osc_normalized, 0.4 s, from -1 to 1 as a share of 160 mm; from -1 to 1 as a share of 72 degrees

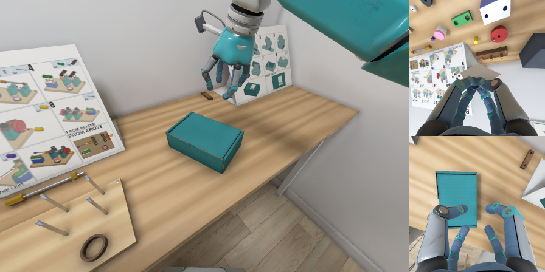R 514 -40 1007, 22 17 -96, 25 -96 -11, 47, tips 0 -31 123, 30 0 123, 0 30 123, -30 0 123. L 136 654 1015, 61 6 -79, -68 55 -49, 1, tips 0 6 123, 6 0 123, 0 -8 121, -7 0 122. Base. Head 1 43. Camera 158 1 1169, 73 1 -69, 1 -100 0

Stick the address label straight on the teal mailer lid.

[0.000, 0.000, 0.000, 0.000, 0.000, 0.000, 0.25, 0.000, 0.000, 0.000, 0.000, 0.000, 0.000, 0.000, 0.000, 0.000, 0.000, 0.000, 0.000, 0.371, -0.641, 0.063, -0.141, 0.201, -0.217, 1.00, 0.000, 0.000, 0.000, 0.000, 0.000, 0.000, 0.000, 0.000, 0.000, 0.000, 0.000, 0.000, 0.000, 0.000, 0.000, 0.000, 0.000]
